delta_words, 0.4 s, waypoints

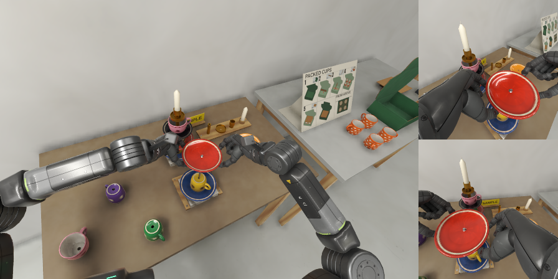R 97 551 398, -58 82 -3, -5 0 100, 32, tips 15 15 124, 15 79 125, 6 43 75, -10 40 66, -21 39 60. L -27 551 392, 57 82 3, 5 0 -100, 32, tips 15 -15 124, 15 -79 125, 6 -44 75, -10 -40 66, -22 -39 60. Base. Camera 786, 8 76 64, 99 -10 0

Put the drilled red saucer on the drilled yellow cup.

R left 2 down 2 open 1t501500500i500500501m500500500r500500500l500500501 L left 1 down 1 near 1 tipaway 0 close 1t500500500i499501500m500500500r501500500l500499500 B500500500
